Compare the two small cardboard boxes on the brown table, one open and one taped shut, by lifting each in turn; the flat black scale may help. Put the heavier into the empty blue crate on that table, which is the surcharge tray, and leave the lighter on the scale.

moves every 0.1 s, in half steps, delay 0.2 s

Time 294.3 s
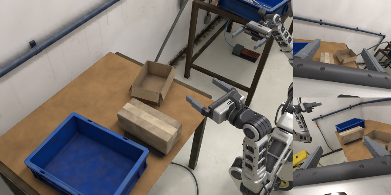C547 R608704526425510435435504576110e698751550 L542671420438507578578497562110e591737366

hold
L498498509499506498500
L496494522500514492500
L493488548501530483500
L489480576500546473500
L486484600505554459500
L483494611511552445500
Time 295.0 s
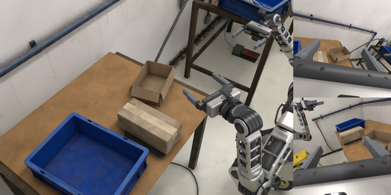C547 R608704526425510435435504576110e698751550 L541669427453512587587490548110e588733364

L476514609519538432500e479416479
L466534598526522426500
L462550584529506423490
L460562568533492421500
L460568556535484423492
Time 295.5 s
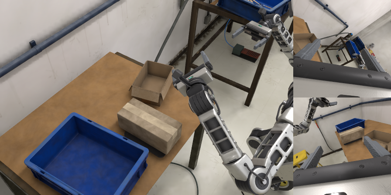C547 R608704526425510435435504576110e698751550 L534673455494510599576436511109e580710359

L461570545537478422500
L459566537537474422493
L457566531535472423500
L455566530534472423493
L453566531534470423500
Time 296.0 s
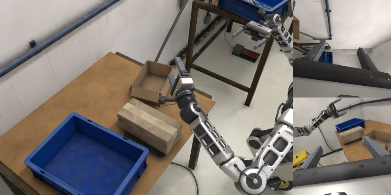C547 R608704526425510435435504576110e698751550 L523690468475486596514402490085e581719362

L451568533532470424494
L450576536527470423500e462488534
L450582542522470420494e458502550
L456588549520470419500e457510565
L462590555515470418496e458518577
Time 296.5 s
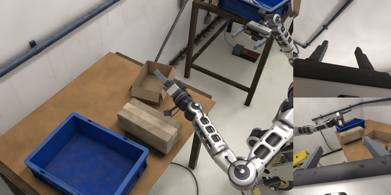C547 R608704526425510435435504576110e698751550 L510709476440491580455422457066e575719367

L470592561509468418500
L481590562503468418500
L490582557497464420500
L497574547491460421500
L506562536486458425500
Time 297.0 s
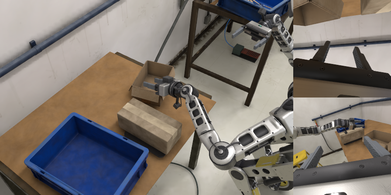C547 R608704526425510435435504576110e698751550 L501733491428535559432474432062e565724388

L514544521481456430497
L519526509478456440497
L519512501479464452497
L515506495486474467500
L509504495490486482500
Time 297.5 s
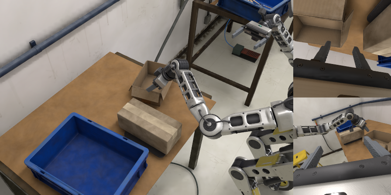C547 R608704526425510435435504576110e698751550 L503746498449582525456500410059e559722419

L502502499496494493500
hold
hold
hold
L498506501
L494514502
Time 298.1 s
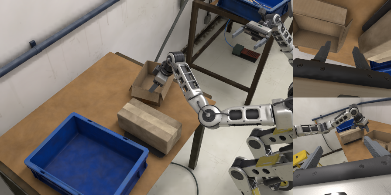C547 R608704526425510435435504576110e698751550 L505747498458589516465500406059e559718427

L490524503
L485534506500502500500
L483540507
L481540508
L483536507
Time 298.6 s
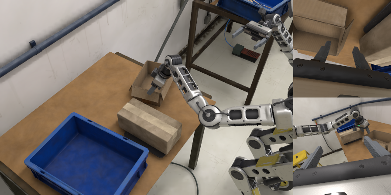C547 R608704526425510435435504576110e698751550 L502753499458589516464500407059e560719428

L485530506
L489522505
L492512502
hold
L500502500
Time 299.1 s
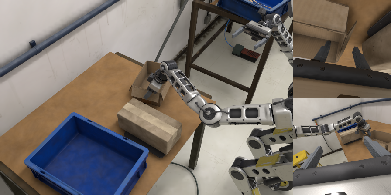C547 R608704526425510435435504576110e698751550 L498761500458589516464500407059e561721432

hold
hold
L500500500500500500460
L500500500500500500460
L500500500500500500460
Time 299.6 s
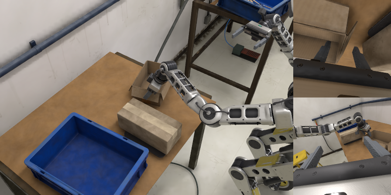C547 R608704526425510435435504576110e698751550 L498761500458589516464500407058e561721432

L500500500500500500481
hold
hold
R500496500 L500494500e497490497
R500482500e500482500 L500482500e497476497
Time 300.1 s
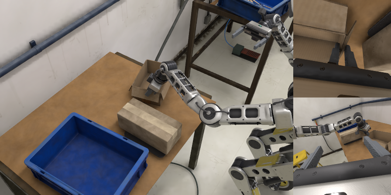C547 R608704526425510435435504576110e698751550 L498761500458589516464500407014e561721432

R500466500e500466500 L500464500e499464498
R500454500e499456502 L500452500e500456500
R500448500e495452506 L500446500e498454501
R500450500e497454505 L500450500e498456499
R502456499e501458502 L500456500e499458498
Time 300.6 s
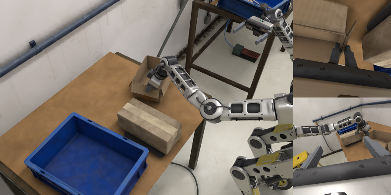C547 R608696526425510435435504576110e698744551 L498753500458589516464500407014e561714432

R500464500e503462497 L500464500e500462500
R500478500e505470490 L500478500e502468499
hold
R500500500
hold
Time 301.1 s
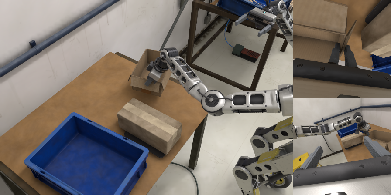C547 R608687526425510435435504575110e698734551 L498744500458589516464500407014e561703432

hold
L500496500
L500500500
L500508500
L500522500
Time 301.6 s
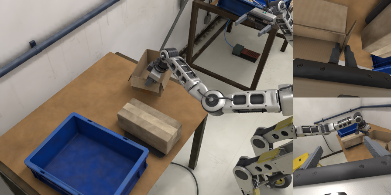C547 R608687526425510435435504576110e698733550 L498744500458589516464500407014e561703432

L500538500
L500548500
L500550500
L500542500
L500532500502498499500
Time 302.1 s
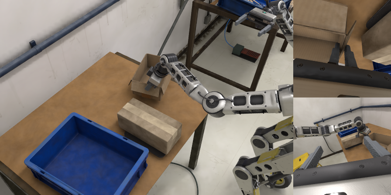C547 R608687526425510435435504576110e698733550 L498753500458589516464500407014e562706432

L500522500
L500514500
L500508500
hold
hold
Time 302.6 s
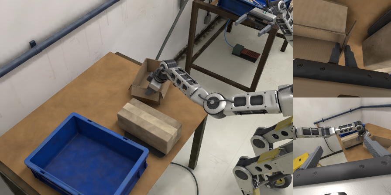C547 R608687526425510435435504576110e698733550 L498760500458589516465501406014e564708433

hold
L500498500500500500535
hold
hold
hold
hold
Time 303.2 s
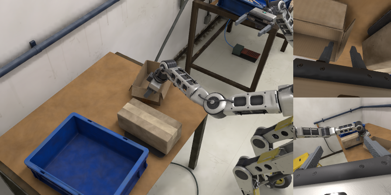C547 R608687526425510435435504576110e698733550 L498760500458589516465500406049e564708433

hold
L504492499
L508480498
L513458494
L521440492
L524426489
L521422486504496499491
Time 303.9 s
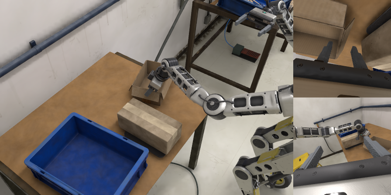C547 R608687526425510435435504576110e698733550 L500755500458589516465500406049e563708431

L494436479517478495500
L462458472533460490481e493492469
L438484468543450489500e495500470
L428498467549446488490
L423504466549444488500
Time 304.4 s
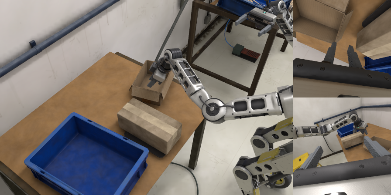C547 R608687526425510435435504576110e698733550 L500738495457588521480513403030e560705423

L423504465549442488490
L423504465549442488500
L423504466547444488496
L430504469543450489500
L440502472537456491495
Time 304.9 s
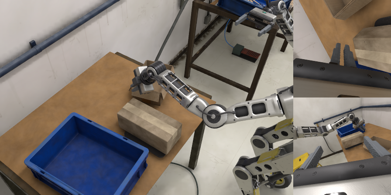C547 R608687526425510435435504576110e698733550 L480738485452580536532554422010e561707420

L456500480527468494500
L472500490518480497500
L488500495508490500500
hold
L500500500
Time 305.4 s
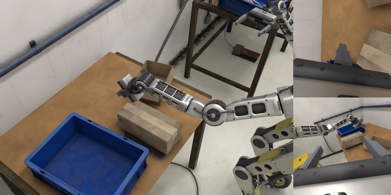C547 R608687526425510435435504576110e698733550 L466739478444572541558569457000e560705422

hold
hold
L500506500
L499514502
L499530502
L499540502500502500500
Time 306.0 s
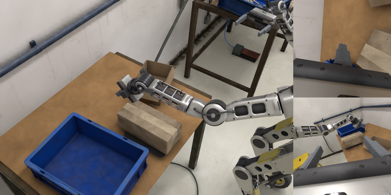C547 R608687526425510435435504576110e698733550 L465739478443572540559570459000e560705422

L499552502
L502552501
L514538492
L527518477
L533504471
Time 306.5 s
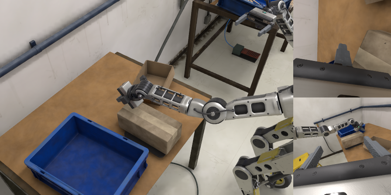C547 R608687526425510435435504576110e698733550 L465750479444572541558570458000e561707426

L538498472e515532437
L538496472
L538498472
L538498474
L536496475
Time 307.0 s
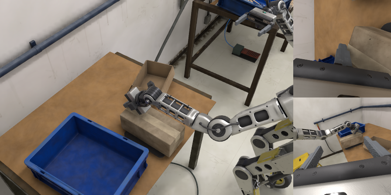C547 R608687526425510435435504576110e698733550 L474752472443572541558570458000e566717411

L532496474500502500500
L529498477
L520498484
L512500492
hold
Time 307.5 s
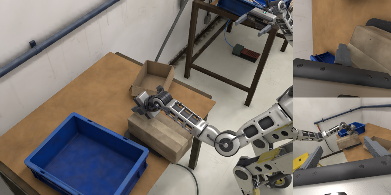C547 R608687526425510435435504576110e698733550 L483751466444572541558570458000e571721399

hold
hold
L500490500
L498476501
L493454504
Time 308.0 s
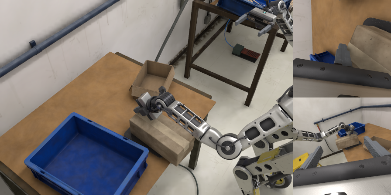C547 R608687526425510435435504576110e698733550 L485751464444572541558570458000e572721397

L494440500502500501500
L514446462510508512500
L537464422517514522500e547494376
L550480414519516523500e560480357
L552484428519514522500
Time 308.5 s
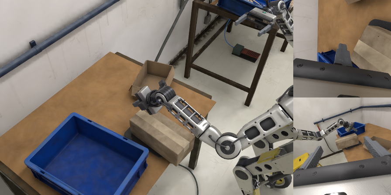C547 R608687526425510435435504575110e698733550 L485740462442568545555573459000e571719392

L552488437518514520500
L557488439518512518500e577488421
L560486443520510517500e590518446
L563486444520508517531e604538465
L579482443521504521500e626542473
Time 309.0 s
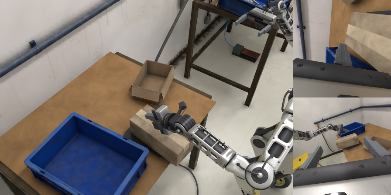C547 R608687526425510434434504575110e698733550 L500735443438548562534588467000e589714362

L602476445524500524540
L619478450526496526540
L623486457526492524540
L614506468521490521540e675542563
L603524480516488520540e659542599
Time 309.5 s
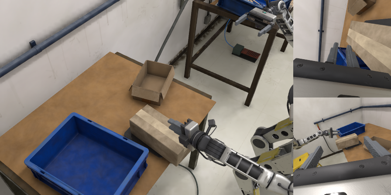C547 R608687526425510434434504575110e698733550 L524730429433521571515598485037e625723356

L580544489513490515534e627542619
L551570495509494508500e577538611
L523590499506498505500e532532586
L507596502
L503588503500500500500e492520538
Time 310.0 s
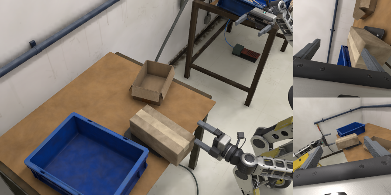C547 R608687526425510435435504576110e698733550 L548738424425501566501600499110e661734381

L502578501e487514520
L500562500e487510512
L500542500e489506505
L500524500e495502497
hold
